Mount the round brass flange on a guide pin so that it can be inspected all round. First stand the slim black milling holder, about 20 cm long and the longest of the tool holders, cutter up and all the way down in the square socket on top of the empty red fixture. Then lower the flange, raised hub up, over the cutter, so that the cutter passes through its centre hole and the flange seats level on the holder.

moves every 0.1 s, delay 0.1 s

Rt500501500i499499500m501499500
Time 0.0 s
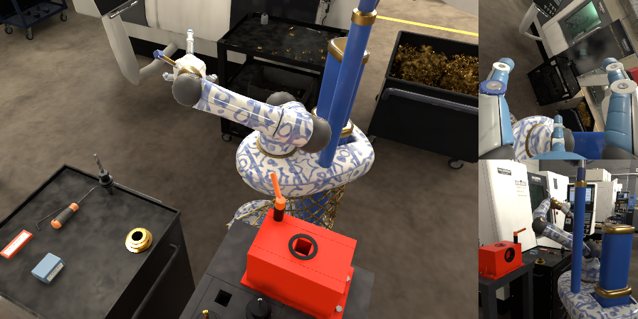C546 R462634475490529595589461521142t500418647i571541647m429541647e543647412

Rt500501499i495497501m505497501
Rt500501499i480488506m520488506
Rt500503500i480488505m520488505
Rt500505501i479488504m520488504
Rt500506501i479488501m521488501
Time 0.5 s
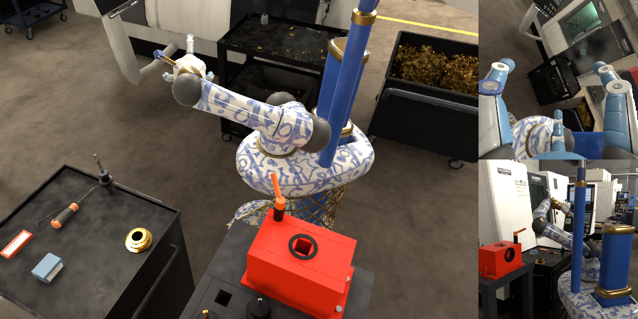C546 R462634475490529595590461521123t500420646i555532651m445532651e543647412

Rt500506501i479488500m521489500
Rt500506500i480489498m520489498
Rt500509500i482490498m517490498
Rt500510499i484491497m516491497
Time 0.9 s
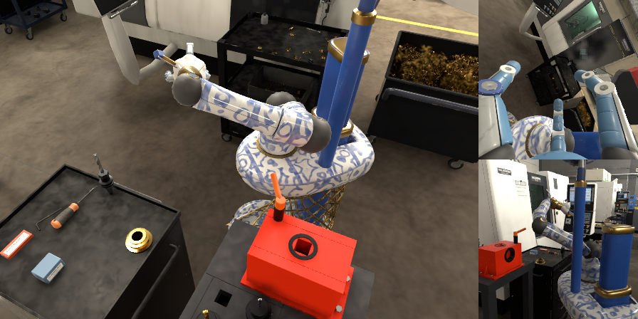C546 R462634475490529595590461521080t500428647i531518652m469518652e543647412

Ri485492497m514492497
Ri486492496m514492496
Rm510494497
hold
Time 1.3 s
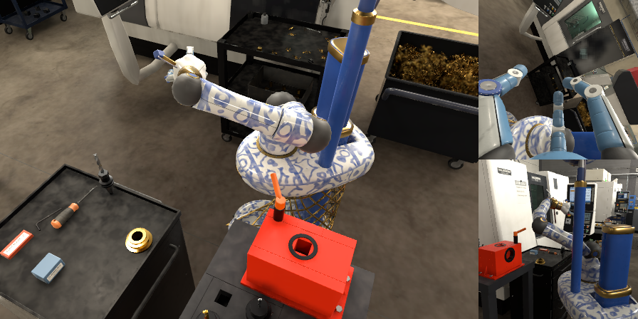C546 R462634475490529595590461521045t500438646i512507649m487508649e543647412

hold
R498501501497497498500
R495502502493493495500e506489507
R492504503489488493500e509483511
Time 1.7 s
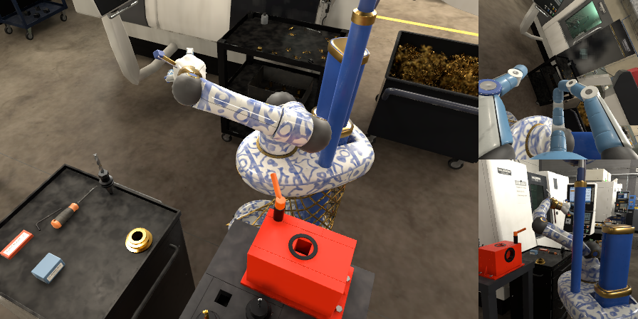C546 R461634475489530595589460523037t500438646i507504647m492504647e544646413

R488506502485482491500e513476516
R485507500482477489500e515469523
R481508498479471488500e516463531
R476508494477465488500e515459538
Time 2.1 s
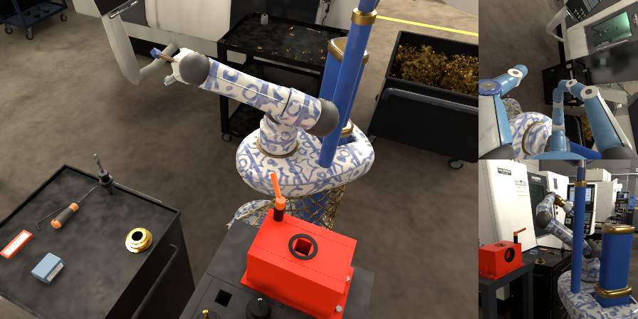C546 R455638475470554579571457556037t500438646i507504647m492504647e550632422

R472507489476461490500e512456546
R469506485476458493500e508456553
R466504483476455497500e502457560
R463502482476456502500e494460565
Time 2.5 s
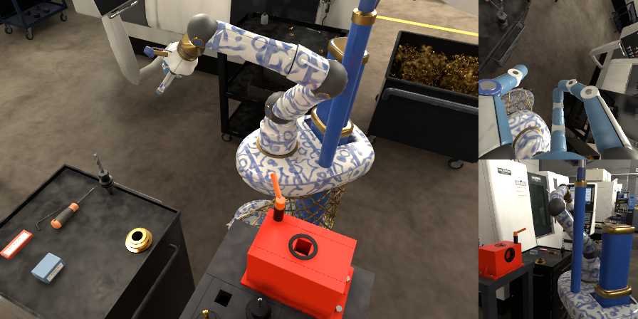C546 R442642469448579531521476595037t500438646i507504647m492504647e552614443

R461502483476459506500e485464568
R457505486477463510500e475470568
R454510491479468513500
R452518495481475514500
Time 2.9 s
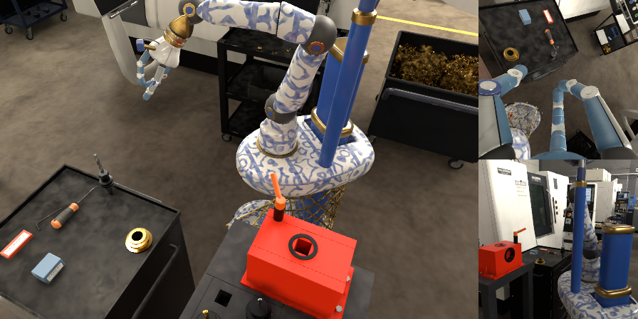C546 R425643460440575473466507594037t500438646i507504647m492504647e542602471

R451529499484482513500
R451541502488489512500
R454554503492494509500e444506538
R460565504497497506500e443512529
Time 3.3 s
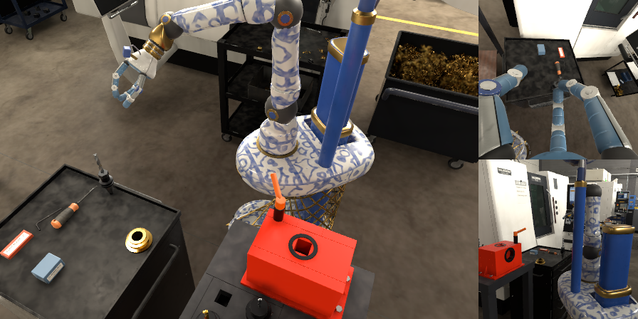C546 R408653459439558446444517581037t500438646i507504647m492504647e525600487

R468574502501499503500e445516520
R477577503504501500500e449518514
R486575502506501498500e455519508
R493570501507500497500e462519503
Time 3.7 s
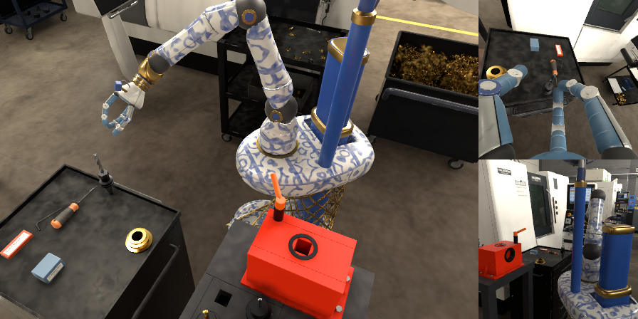C546 R393686460438556444441515580037t500438646i507504647m492504647e498608497

R498562501508500497500e468518500
R501550501507500497500e476514498
R503536501506500497500
R503521500
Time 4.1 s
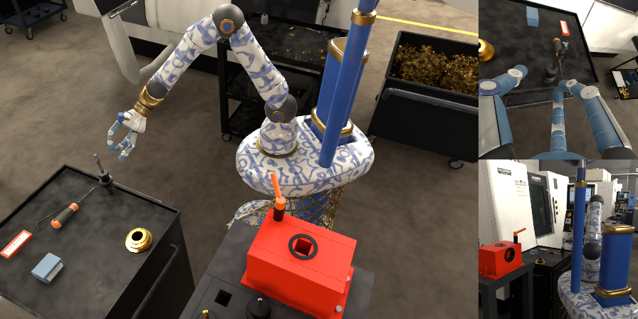C546 R392709460441563449441510580037t500438646i507504647m492504647e488614497

R502508500
hold
R500500500
hold
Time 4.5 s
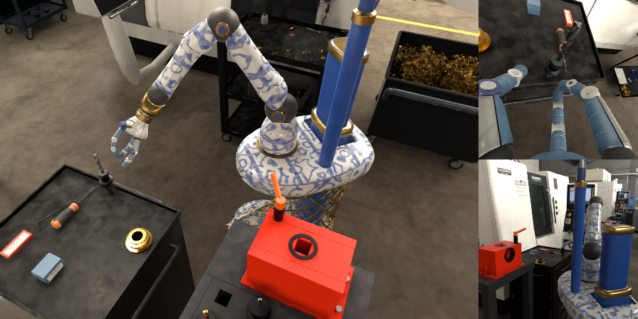C546 R393714460442565451442509581037t500438646i507504647m492504647e486615497

R499500500
R494505497
R487511494
R480517491
R477519489
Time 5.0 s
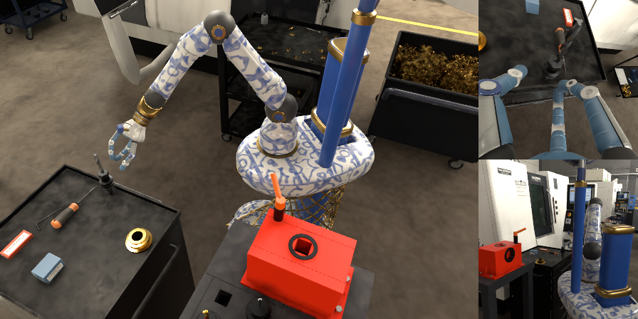C546 R388719458442565451441509581037t500438646i507504647m492504647e480619497

R478517488500500500500
R482513487
R488508488
R493503489
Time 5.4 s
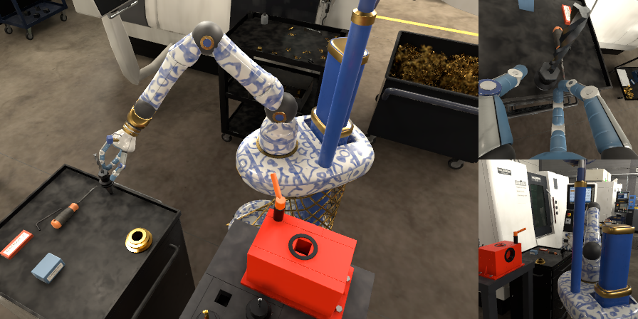C546 R381724453443565451441509580037t500438646i507504647m492504647e474625496

R497501493
hold
hold
hold
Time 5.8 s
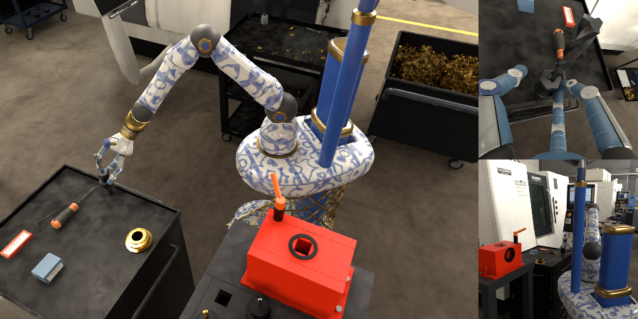C546 R379725451442565451441509580037t500438646i507504647m492504647e472627494

Rt500522500
Rt500522503
Rt500521502
Rt500519501
Rt500521498
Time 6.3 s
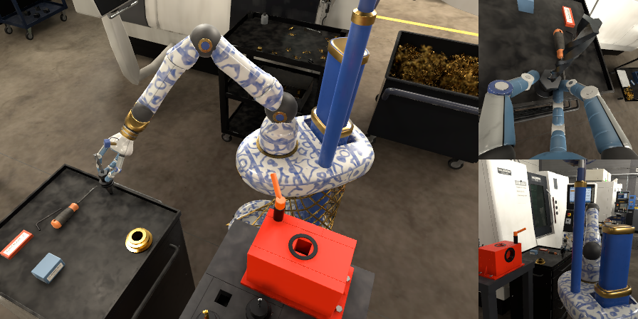C546 R379725451442565451441509581022t500461649i507504647m492504647e472627494

Rt500523496i499498499
Rt500525494i499494498m502496499
Rt500527491i498487496m503491497
Rt500529488i497481494m504486495
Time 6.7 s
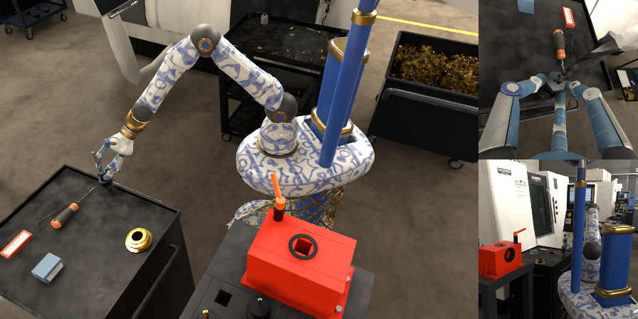C546 R380725451442565451441509580021t500472650i508512648m492510648e472627494

Rt500531485i494479492m505480493
Ri490477490m508479491
hold
R499499500t500514496i500490498m502492498
R499490500501498500500t500523492i500483496m503487496
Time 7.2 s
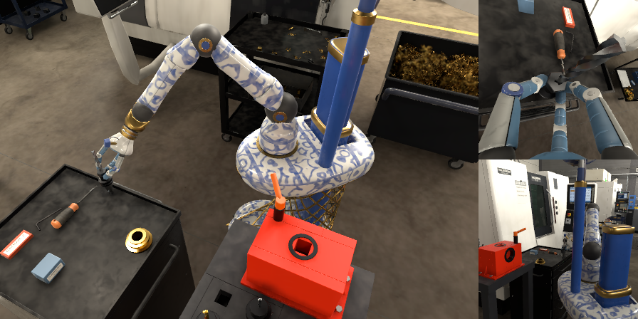C546 R380725451442565451441509580020t500472649i507511648m492510648e472627494

R499479500501495500500t500528489i497481494m504482494
R501462499500491501500t500531485i494479491m506479491
R506451496500488501500t500531485i492478490m508478490
R515449491500487500500t500532485i490477489m510478489
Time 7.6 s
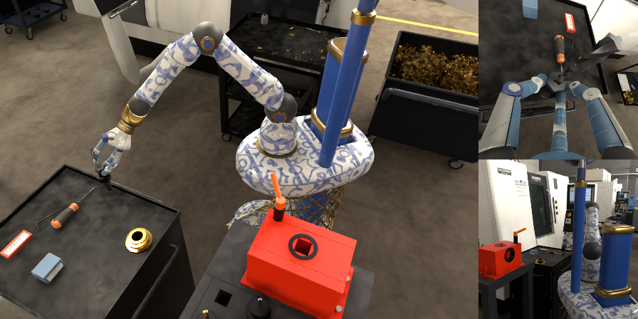C546 R379717451446565447436508576021t500472650i507511648m491510648e475623493

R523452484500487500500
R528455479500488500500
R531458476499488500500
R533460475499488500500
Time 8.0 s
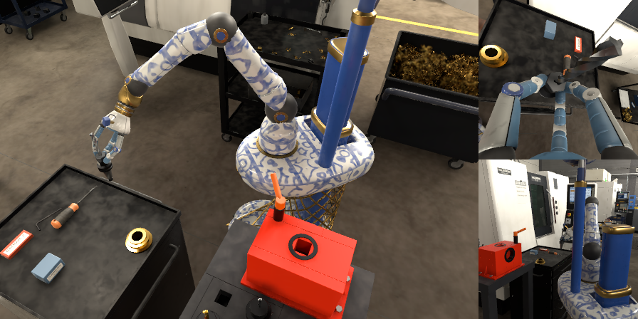C546 R388698445456566439423507564020t500472650i507511648m491510648e485615490

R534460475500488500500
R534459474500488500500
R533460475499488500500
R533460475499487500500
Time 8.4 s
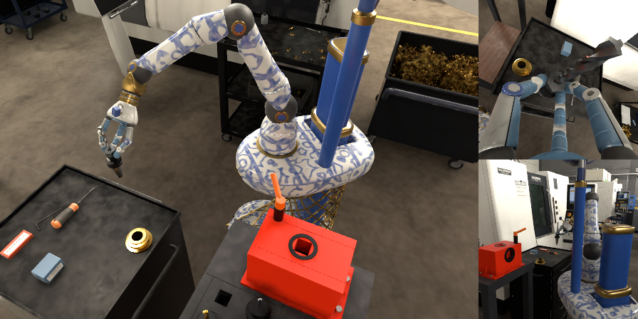C546 R404680433467566432413507549020t500472650i506511648m491509648e500607486

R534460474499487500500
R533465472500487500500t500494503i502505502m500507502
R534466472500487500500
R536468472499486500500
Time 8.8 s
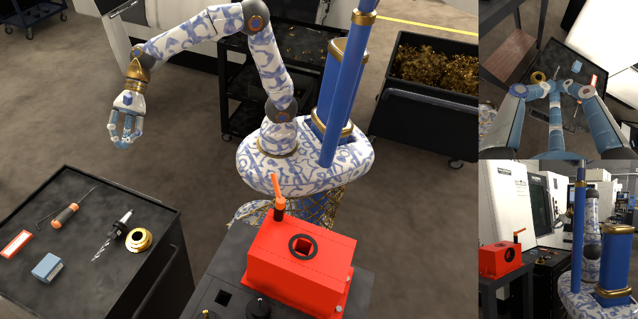C546 R418664422479566428406506533003t500486645i506501646m492499646e509603485

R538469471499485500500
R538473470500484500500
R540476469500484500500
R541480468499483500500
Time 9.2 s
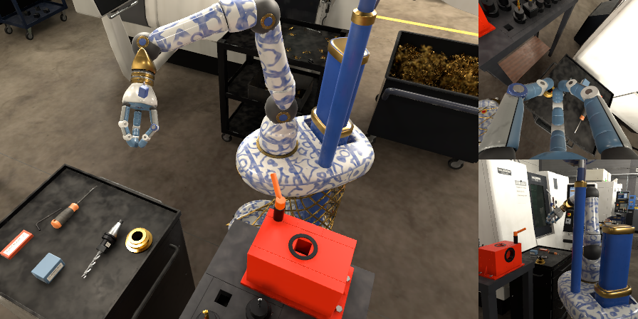C546 R434652410494566425401506512007t500483647i507504647m493503646e515602483

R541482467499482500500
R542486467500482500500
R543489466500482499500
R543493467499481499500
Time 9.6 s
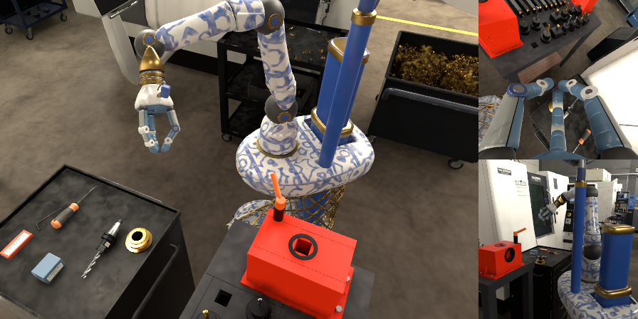C546 R450646398510566425401505491007t500483647i507504647m493503647e516602482

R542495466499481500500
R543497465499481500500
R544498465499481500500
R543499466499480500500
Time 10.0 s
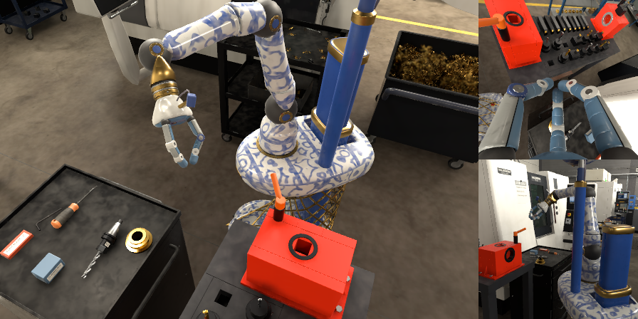C546 R471644382532566432408505461007t500483647i507504647m493503647e512603477

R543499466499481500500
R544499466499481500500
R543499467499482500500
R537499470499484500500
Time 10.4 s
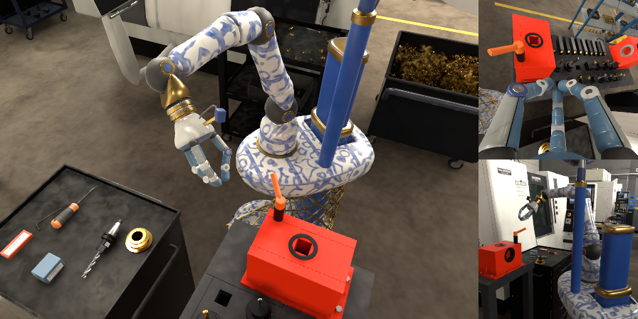C546 R487643370548565441420505440007t500483647i507504647m493503647e508605471

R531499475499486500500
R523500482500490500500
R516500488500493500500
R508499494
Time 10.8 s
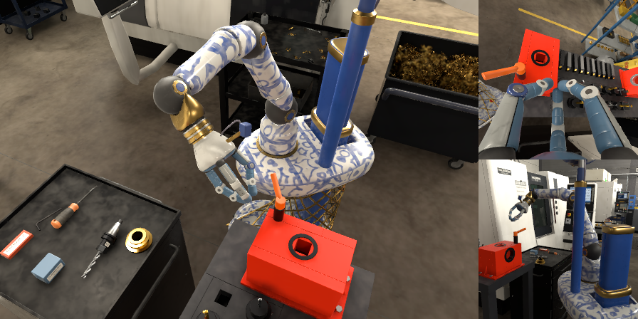C546 R502643359559566453435504425007t500483647i507504647m493503647e502611460

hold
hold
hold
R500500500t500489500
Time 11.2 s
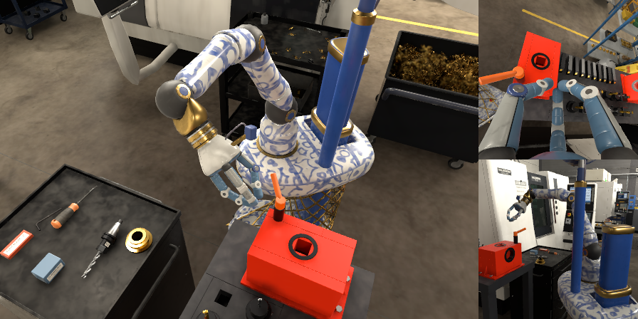C546 R503643358560565454436504423007t500483647i507504647m493503647e502611460

Rt500482501
Rt500479501
Rt500478500
Rt500478499
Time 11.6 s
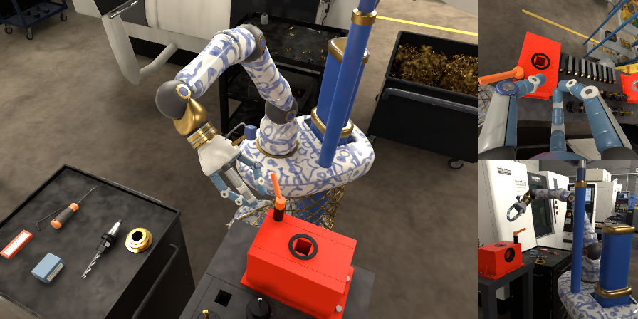C546 R503643358560565454436504423018t500466648i507504647m493503647e502611460

hold
hold
hold
hold
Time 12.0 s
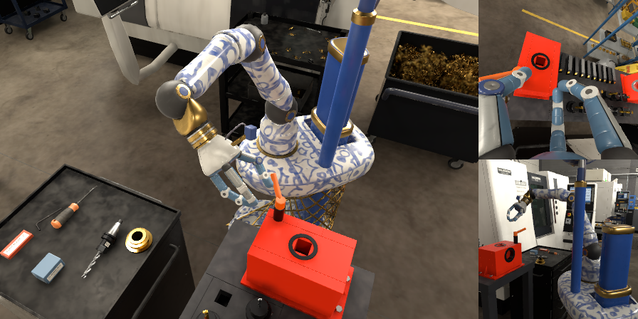C546 R503643358560565454436504423033t500444647i507504647m493503647e502611460

R491504503500503501500
R480509506501506502500
R468514510503510503500
R458519512504513504500
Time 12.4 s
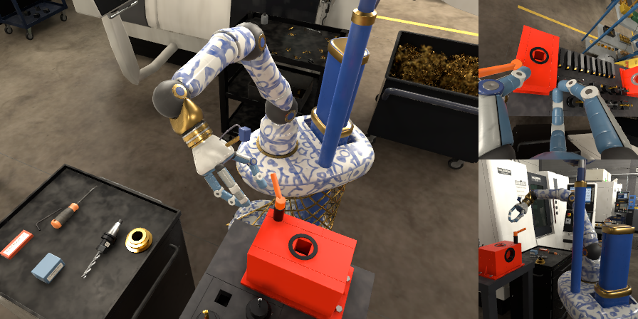C546 R498646360556567451432504427033t500444647i507504647m493503647e502610461

R453522514504515505500
R451523515505515505500
R450523515506516505500
R451523514506516505500
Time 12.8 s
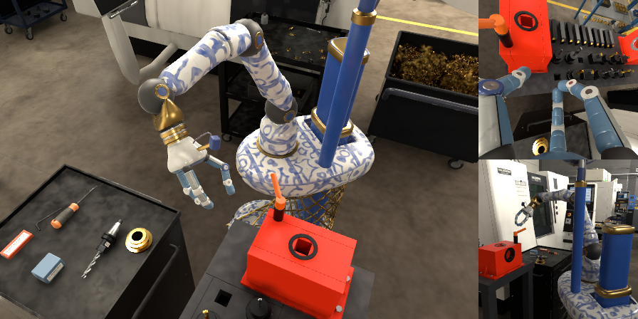C546 R475656366538574445416503446033t500444647i507504647m493503647e501610465

R451523514506515504500
R451524514506515504500
R452525513506515504500
R453526513506516503500
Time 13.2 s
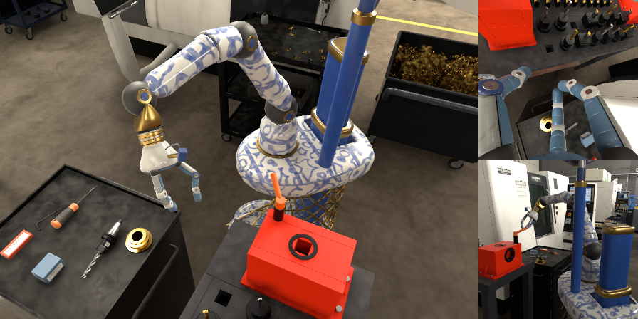C546 R454667372522580445406502465033t500444647i507504647m493503647e496612465

R453527513506515503500
R453529513506515503500
R454530512506515502500
R455532512506515502500
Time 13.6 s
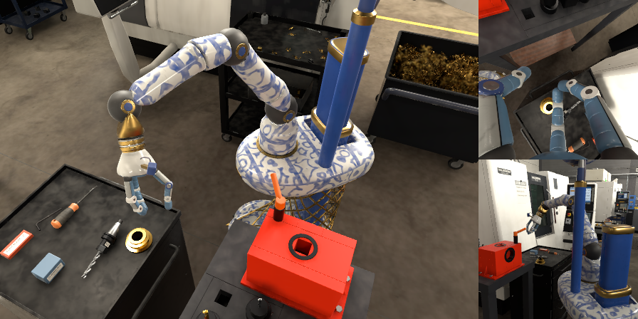C546 R434679377509585449401502487033t500444647i507504647m493503647e490616462

R456534511506514502500
R457535511506513501500
R458537511506513501500
R459538511506513501500
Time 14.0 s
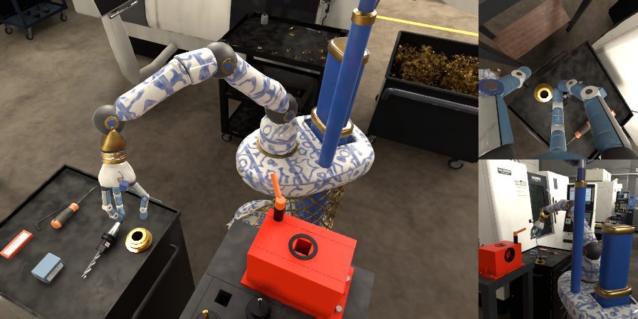C546 R415694382499590456400501505033t500444647i507504647m493503647e481625457

R460539510505513500500
R461539510505513500500
R461540510505512500500
R463538509505512500500
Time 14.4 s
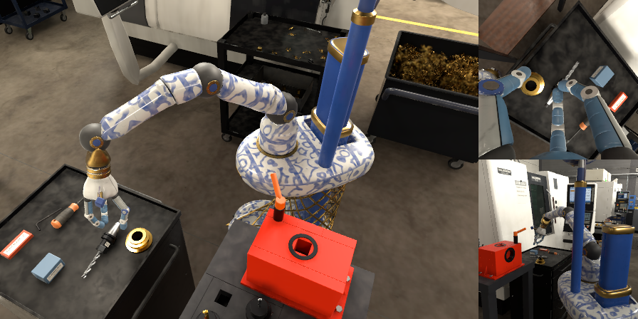C546 R400708387493593463402501522033t500444647i507504647m493503647e474634453

R466535508504511500500
R471529506503509500500
R479522505503507500500
R486515503502505500500
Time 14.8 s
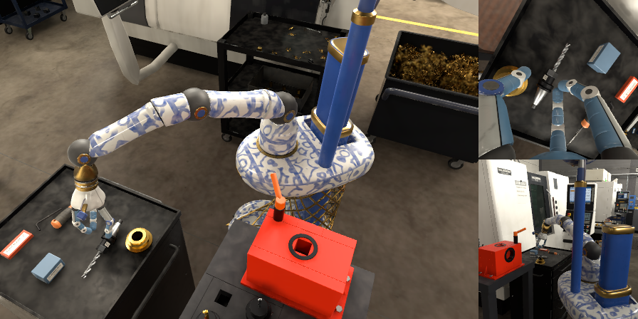C546 R387722390489595470406501535033t500444647i507504647m493503647e465652449

R493507501
hold
hold
R500499500
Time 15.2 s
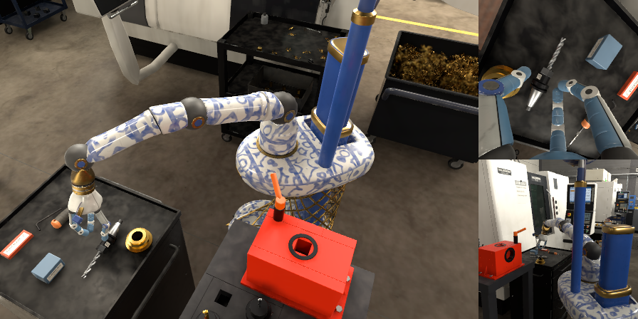C546 R384724391488595471408500538033t500444647i507504647m493503647e463659448

hold
hold
R500509500
R499519501501501500500
R499529501
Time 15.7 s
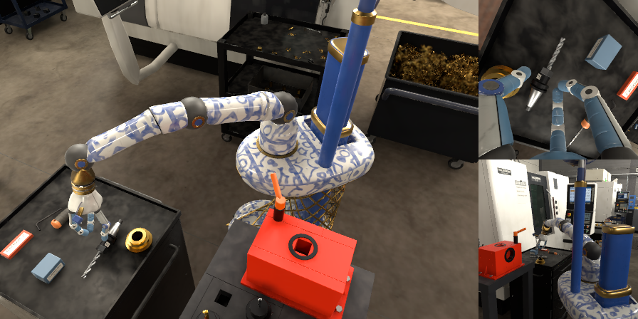C546 R384726391488595471408500538033t500444647i507504647m493503647e463659448

R499533501
R500532501
R501528500500501500500
R503520499
